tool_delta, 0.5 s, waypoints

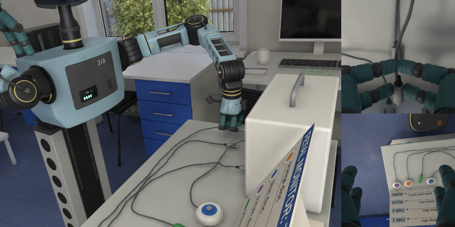R -340 106 550, 0 100 0, 56 0 83, 112, tips 19 -66 131, 19 66 131, -19 66 131, -19 -66 131. L 160 519 930, -1 100 1, 48 0 88, 0, tips 19 5 108, 19 -6 108, -19 -12 107, -19 13 107. Base. Camera 1379, -4 42 91, 99 10 0

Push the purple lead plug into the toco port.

R500499500 L458403517500498500500t500491492i500515487m500515488r500484488 B500500500
